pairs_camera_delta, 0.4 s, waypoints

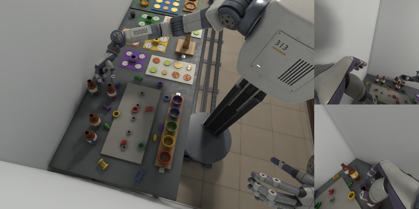R -249 -118 864, 22 97 8, -96 23 -18, 19, tips 15 23 124, 15 71 125, 6 44 74, -10 40 66, -21 39 60. L 273 162 434, -60 -34 72, 80 -15 59, 96, tips 15 11 123, 21 -104 125, 4 -104 125, -13 -105 122, -28 -103 103. Base. Camera 860, 5 -45 -89

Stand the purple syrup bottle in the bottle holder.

R: position x=+6 y=+22 z=+22 grip=-8 thumb thumb_x=+0 thumb_y=+7 thumb_z=+0 index index_x=+0 index_y=-4 index_z=+0 middle middle_x=+0 middle_y=+0 middle_z=+0 ring ring_x=+0 ring_y=+1 ring_z=-1 little little_x=+0 little_y=+0 little_z=+1 | L: position x=+0 y=+0 z=+0 thumb thumb_x=+0 thumb_y=+0 thumb_z=+0 index index_x=+0 index_y=+0 index_z=+0 middle middle_x=+0 middle_y=+0 middle_z=+0 little little_x=+0 little_y=+0 little_z=+0 | base forward=+0 left=+0 turn_left=+0.0
